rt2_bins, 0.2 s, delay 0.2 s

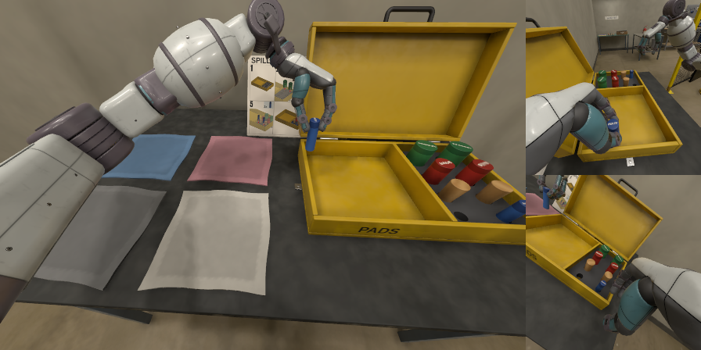R 381 -615 213, 0 0 -100, 100 5 0, 49, tips 22 23 153, 30 92 154, 6 93 155. L 683 -131 192, -47 -7 -88, -14 99 0, 17, tips 22 -38 153, 30 -77 155, 5 -75 154. Base. Head 0 45. Camera 259 0 429, 71 0 -71, 0 -100 0

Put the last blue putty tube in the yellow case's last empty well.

0 128 128 128 128 128 128 151 128 128 128 128 128 128 128 128 128 114 99 127 127 128 127 250 128 128 128 128 128 128 128 128 128 128 128 128 128 128
